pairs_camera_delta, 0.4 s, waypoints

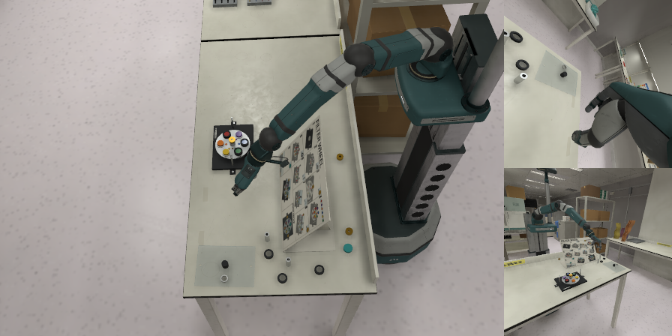R -37 64 1672, -20 31 93, -59 72 -37, 28, tips 15 17 124, 15 77 126, 6 44 74. Base. Camera 2565, -6 -52 -85

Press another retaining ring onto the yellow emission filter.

position x=+38 y=+80 z=-88 rotation rx=-0.8 ry=-7.4 rz=-7.5 grip=-1 thumb thumb_x=+0 thumb_y=+0 thumb_z=+0 index index_x=+0 index_y=+0 index_z=+0 middle middle_x=+0 middle_y=+0 middle_z=+0 | base forward=+0 left=+0 turn_left=+0.0
